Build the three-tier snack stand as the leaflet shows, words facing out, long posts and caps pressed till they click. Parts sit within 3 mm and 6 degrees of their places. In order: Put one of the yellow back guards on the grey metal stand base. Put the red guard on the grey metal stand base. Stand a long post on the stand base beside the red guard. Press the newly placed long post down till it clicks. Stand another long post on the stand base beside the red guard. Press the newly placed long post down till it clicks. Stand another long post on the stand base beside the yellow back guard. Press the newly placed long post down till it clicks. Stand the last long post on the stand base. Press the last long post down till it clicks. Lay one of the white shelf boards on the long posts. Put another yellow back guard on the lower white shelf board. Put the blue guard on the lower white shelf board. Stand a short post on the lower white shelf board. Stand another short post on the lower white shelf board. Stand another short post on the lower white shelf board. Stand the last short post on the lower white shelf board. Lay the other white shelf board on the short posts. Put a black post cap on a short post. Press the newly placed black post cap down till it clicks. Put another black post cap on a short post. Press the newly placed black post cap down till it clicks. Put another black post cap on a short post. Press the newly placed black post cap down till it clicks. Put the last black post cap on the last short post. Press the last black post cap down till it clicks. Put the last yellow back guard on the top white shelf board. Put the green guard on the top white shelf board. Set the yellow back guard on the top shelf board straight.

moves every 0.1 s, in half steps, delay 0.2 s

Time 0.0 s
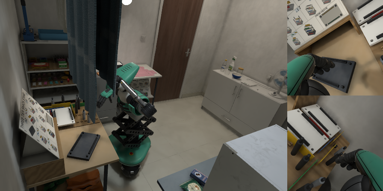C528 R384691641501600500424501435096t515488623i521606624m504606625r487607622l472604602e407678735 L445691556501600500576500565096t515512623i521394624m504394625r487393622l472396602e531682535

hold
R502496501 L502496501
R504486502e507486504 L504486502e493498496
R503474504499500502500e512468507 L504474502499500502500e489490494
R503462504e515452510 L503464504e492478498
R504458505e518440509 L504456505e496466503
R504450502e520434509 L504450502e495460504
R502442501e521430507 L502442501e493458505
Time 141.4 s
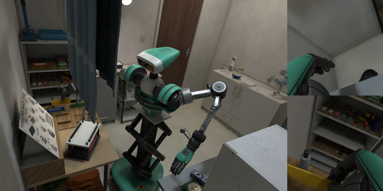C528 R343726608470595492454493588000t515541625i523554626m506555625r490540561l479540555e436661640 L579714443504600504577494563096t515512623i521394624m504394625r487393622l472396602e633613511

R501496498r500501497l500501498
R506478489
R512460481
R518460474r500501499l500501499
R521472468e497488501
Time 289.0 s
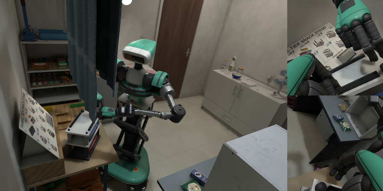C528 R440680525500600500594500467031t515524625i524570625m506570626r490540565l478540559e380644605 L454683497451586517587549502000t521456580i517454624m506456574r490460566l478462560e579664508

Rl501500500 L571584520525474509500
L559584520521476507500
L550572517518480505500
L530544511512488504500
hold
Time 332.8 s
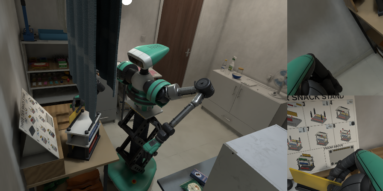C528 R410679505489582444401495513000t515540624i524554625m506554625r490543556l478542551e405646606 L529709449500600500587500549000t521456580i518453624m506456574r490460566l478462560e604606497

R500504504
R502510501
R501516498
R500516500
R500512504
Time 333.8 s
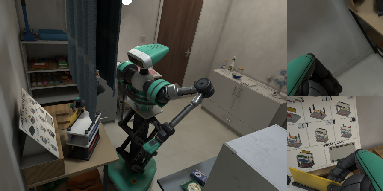C528 R410683506491581443401496511000t515540624i524554625m506554625r490543556l478542551e405649609 L529709449500600500587500549000t521456580i518453624m506456574r490460566l478462560e604606497

R500506496509500500500
hold
hold
Rt501510496i498494497
Rt501511495i498493497m500495498
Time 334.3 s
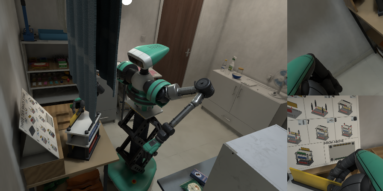C528 R410684505491584447401495510000t515541624i524554625m506554625r490543556l478542551e405648607 L529709449500600500587500549000t521456580i518453624m506456574r490460566l478462560e604606497

Rt500509497i499495498m500496499
Rt500503500i500498500m500499500
Rt500499501i500501501m500501500
Rt500499500i500501500m500502500
Rt500498500i500502500m500502500
Rt500498500i500503500m500503500
Rt500494500i500506500m500505500r500499501l500499501
Rr500499502
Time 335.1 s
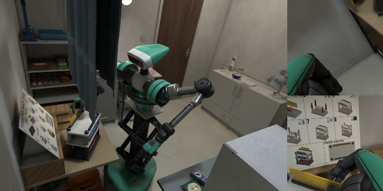C528 R410684505491584447401495510003t515538625i524556625m506556625r490543556l478542551e405648607 L529709449500600500587500549000t521456580i518453624m506456574r490460566l478462560e604606497

Rm500503500r500498506l501498505
Rr500499504l501499504
R500496500t500499500r500499507l501498503
R500486500r500499505l500500504
R500474500r500499503
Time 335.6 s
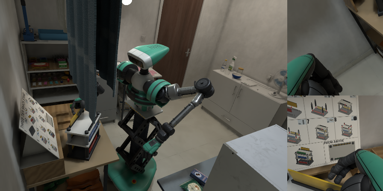C528 R410684505491584447401495510014t515533625i524562625m506561625r490541561l478540555e405648607 L529709449500600500587500549000t521456580i518453624m506456574r490460566l478462560e604606497

R500466500r500500501
R499464502r500500501l501500501
R498462512e498478512
R493460526
R489470533500494500500
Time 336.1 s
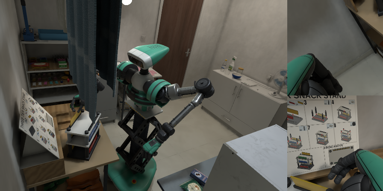C528 R410677506491584447401495510015t515532625i524562625m506562625r490540566l479539559e405645607 L529709449500600500587500549000t521456580i518453624m506456574r490460566l478462560e604606496

R488488535503486499500t500498500i500502500m500502500
R488502535504476500500
R487506538504470502500i500501500
R483512554504464502500
R478518572504462502500
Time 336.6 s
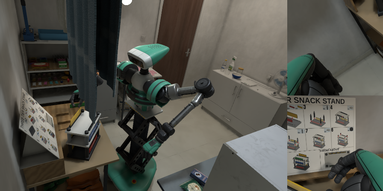C528 R407673515498585448400495495018t515530625i524563625m506563625r490540566l479539559e405644622 L529709449500600500587500549000t521456580i518453624m506456574r490460566l478462560e604606496

R474520584504460502500
R476522584504460502500
R477524583504460502500
R476526580504460502500
R474528579504460502500
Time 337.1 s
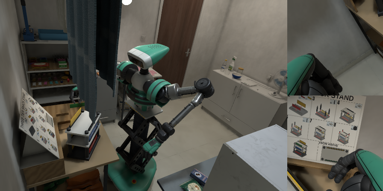C528 R401679535513587453408493461018t515530625i524563625m506563625r490540566l479539559e416644653 L529709449500600500587500549000t521456580i518453624m506456574r490460566l478462560e604606496

R474530579505460503500
R475530577505460503500
R475532577505458503500
R476534576504458502500
R478536576504460502500
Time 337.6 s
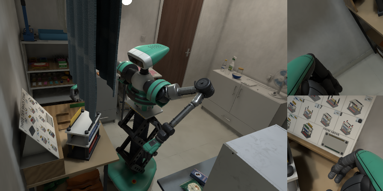C528 R395687555527589464427494432018t515530625i524563625m506563625r490540566l479539559e430641669 L529709449500600500587500549000t521456580i518453624m506456574r490460566l478462560e604606496

R479536575503460504500e518504517
R480538573502458505500e511508510
R480540571500458504500
R480542571500458504500
R480544571500458504500
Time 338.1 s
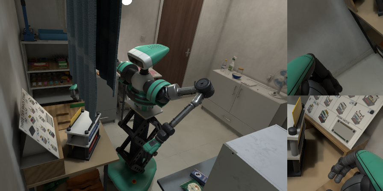C528 R390696574534591476456493411018t515530625i524563625m506563625r490540566l479539559e435642673 L529709449500600500587500549000t521456580i518453624m506456574r490460566l478462560e604606497

R480544571500458504500
R480548571500460504500
R481550569502460505500
R482550568501458507500
R481550567501458507500
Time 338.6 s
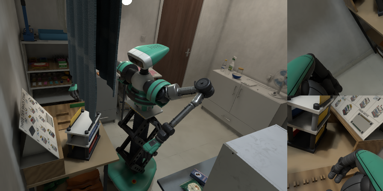C528 R385708593537592488490491401018t515530625i524563625m506563625r490540566l479539559e431643670 L529709449500600500587500549000t521456580i518453624m506456574r490460566l478462560e604606497

R480554568500460504500
R480558571500460504500
R481560574502460505500
R480558571502460505500
R483554566502464505500
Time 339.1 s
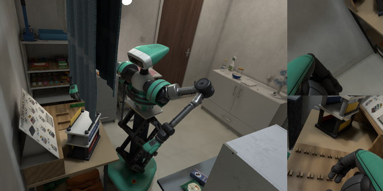C528 R380723611535594500526490404018t515530625i524563625m506563625r490540566l479539559e423647662 L529709449500600500587500549000t521456580i518453624m506456574r490460566l478462560e604606497

R486546556500468504500
R491526534501480503500
R496510512
hold
hold
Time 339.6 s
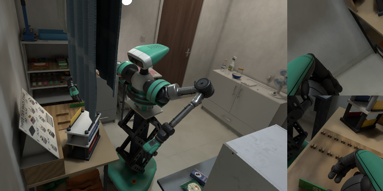C528 R376732623532595506546490412018t515530625i524563625m506563625r490540566l479539559e418652655 L529709449500600500587500549000t521456580i518453624m506456574r490460566l478462560e604606497

R500520500502502501500
R499540502t500504500i500497500m500497500
R499548502502500501500t500506500i500495500m500495500e488512476
R500540500t500506500i500495500m500495500e489512478
R498522499t500506500i500495500m500495500
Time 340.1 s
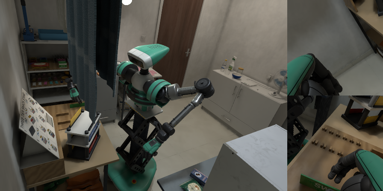C528 R376739623532595507546492411012t515533625i524561626m506561625r490540566l479539559e417654652 L529709449500600500587500549000t521456580i518453624m506456574r490460566l478462560e604606497

R502510501t500505500i500495500m500495500
Rt500505500i500494500m500495500
Rt500505500i500494500m500495500
Rt500505498i499498499m500499499
R500496500t501511496i498497498m499497498r500500498l500500498
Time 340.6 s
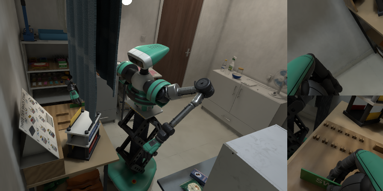C528 R376741623531595507546492411000t515539625i524554626m507554626r490540566l479539559e416655650 L529709449500600500587500549000t521456580i518453624m506456574r490460566l478462560e604606496

R500480500t501516493i498495496m499495496r500500497
R500460500t502515494i499493497m499493496r500500497l501500497
R501442498i499492497r500500497
R501436498r500500497l501501498
R500456500r500500497l500500498
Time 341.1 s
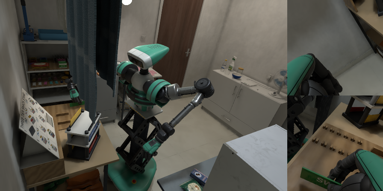C528 R376735623531595508546492411000t515541624i524554625m506555625r490540563l479539556e418652654 L529709449500600500587500549000t521456580i518453624m506456574r490460566l478462560e604606496

Rr500500497l500500498
hold
R500500500r500501497l500501498
R501496498
R502476492
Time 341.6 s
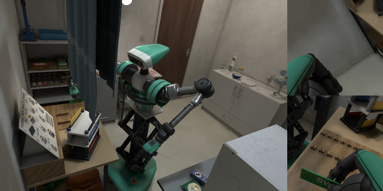C528 R376729623531595508546492411000t515541624i524554625m506555625r490540559l479540554e419650656 L529709449500600500587500549000t521456580i518453624m506456574r490460566l478462560e604606496

R500456482r499501499l500501499
R500452470500502500500
R501464464500504500500
R500476466500514500500r500501499l500501499
R500482466500524500500
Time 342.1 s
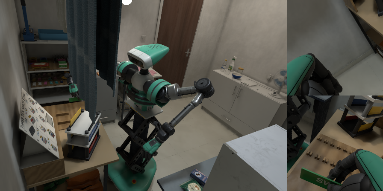C528 R376721618531595508545492411000t515541624i524554625m506555625r490542557l478541552e420648658 L529709449500600500587500549000t521456580i518453624m506456574r490460566l478462560e604606496

R502476449500530500500
R503464427499532502500
R501456408499534502500
R501454403499536502500
R501452399499536502500
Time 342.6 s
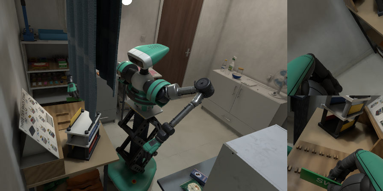C528 R377714605531595501525493403000t515541624i524554625m506555625r490542556l478542551e423646662 L529709449500600499587500549000t521456580i518453624m506456574r490460566l478462560e604606496

R503452400499534502500
R508452400499534502500
R510450399499536502500
R512448400498536504500i497491497r500501500
R516448402498538504500
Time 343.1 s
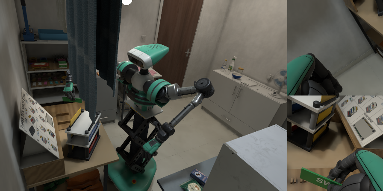C528 R378701576529595492491494401000t515541624i524554625m506555625r490542556l478542551e423644662 L529709449500600500587500549000t521456580i518453624m506456574r490460566l478462560e604606496

R520448402499538502500
R525448405499540502500
R528448408499540502500e479486475
R532446413499540502500e476482469
R536446415499540502500e473480461
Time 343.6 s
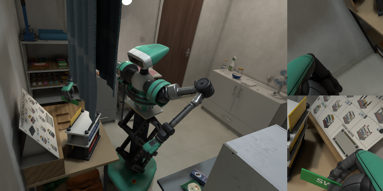C528 R383689554523596484462494408000t515541624i523554626m506554625r490543556l478542551e421643659 L529709449500600500587500549000t521456580i518453624m506456574r490460566l478462560e604606496

R540452419502540501500
R543450423502540501500
R546452429502542501500
R551452434500542500500
R553452438500540500500
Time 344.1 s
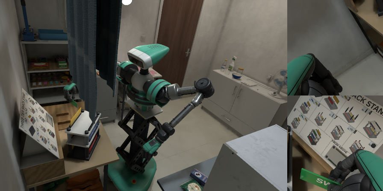C528 R394676531514597478430494429000t515541624i523554626m506554625r490543556l478542551e412637645 L529709449500600500587500549000t521456580i518453624m506456574r490460566l478462560e604606496

R558454442502540501500e477460411
R561454444502540501500e482452405
R566454449502540501500
R566456451502538501500
R564460457502538501500
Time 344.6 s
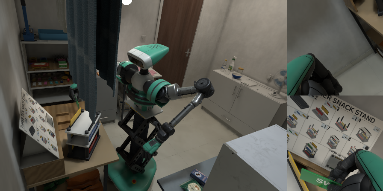C528 R407665518506597476411494455000t515541624i523554626m506554625r490543556l478542551e407630628 L529709449500600500587500549000t521456580i518453624m506456574r490460566l478462560e604606496

R558466463503538499500
R554472465503540499500
R549478467502540501500e532458406
R546482468502540501500e542446416
R545488470502538501500e550440427
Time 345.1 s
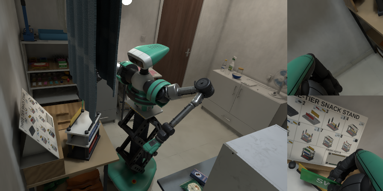C528 R422656508497597477401494488000t515541624i523554626m506554625r490543556l478542551e409620602 L529709449500600500587500549000t521456580i518453624m506456574r490460566l478462560e604606496

R549496467500528500500e554444436
R553508465500516500500e555452443
R553536465e542480445
R549566467t501514495m500493497e528512442
R532594478e511532454
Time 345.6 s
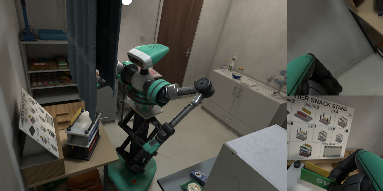C528 R434656500491597479401493512000t515541624i523554626m506554625r490543556l478542551e422606583 L529709449500600500587500549000t521456580i518453624m506456574r490460566l478462560e604606496

R513602489
R504590497
R502568501
R502536501500500500500
R500512500
